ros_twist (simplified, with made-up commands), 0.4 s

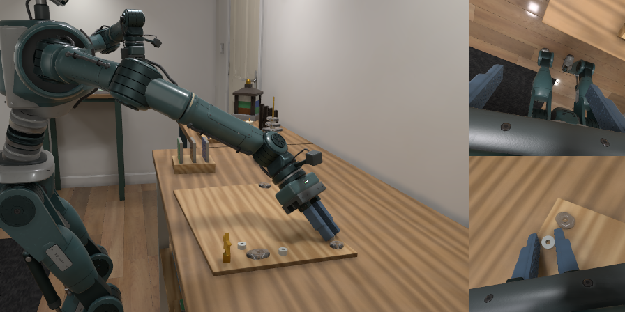R 520 -693 25, 37 -60 -71, -85 -53 0, 21. L 309 170 250, 0 0 -100, 0 -100 0, 110. Base. Camera 19 -1359 387, 39 89 -25, 92 -39 2

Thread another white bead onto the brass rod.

right_twist: {linear: {x: 0.000, y: 0.000, z: 0.000}, angular: {x: 0.00, y: 0.00, z: 0.00}}
right_gripper: {position: 0.000}
left_twist: {linear: {x: 0.000, y: 0.000, z: 0.000}, angular: {x: 0.00, y: 0.00, z: 0.00}}
left_gripper: {position: 0.110}
cmd_vel: {linear: {x: 0.000, y: 0.000}, angular: {z: 0.000}}
